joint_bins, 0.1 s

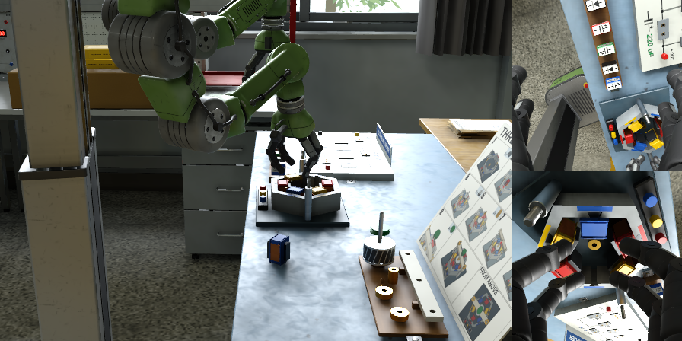R joints -45 -10 31 87 145 114 46, 378 114 118, 15 20 -97, -78 62 1, 43, tips 18 -30 146, 18 29 146, -18 20 145, -18 -21 145. L joints 38 -21 79 57 115 154 -132, 390 442 241, 0 0 -100, 88 -48 0, 126, tips 18 74 147, 18 -74 147, -18 -74 147, -18 74 147. Torso joints 807. Base. Camera 41 -1186 574, 17 93 -33, 98 -18 0

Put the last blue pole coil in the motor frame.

129 114 135 139 130 136 100 84 128 128 128 128 128 128 128 129 128 128 128 128 128 128 128 128 128 128 128 255 128 128 128 128 128 128 128 128 128 128 128 128 128 128 128 128
